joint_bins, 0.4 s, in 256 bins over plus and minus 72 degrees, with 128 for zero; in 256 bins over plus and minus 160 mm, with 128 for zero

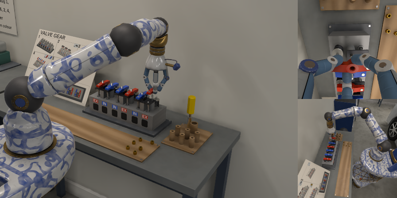R joints 54 59 73 80 -56 81 -131, 577 -147 165, 0 0 -100, -85 52 0, 21, tips 0 -17 146, 15 8 146, -18 9 147. Torso joints 554. Base. Camera -567 -798 737, 78 46 -43, 52 -85 4

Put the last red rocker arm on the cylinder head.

129 130 128 127 130 127 127 9 128 128 128 128 128 128 128 128 128 128 128 128 128
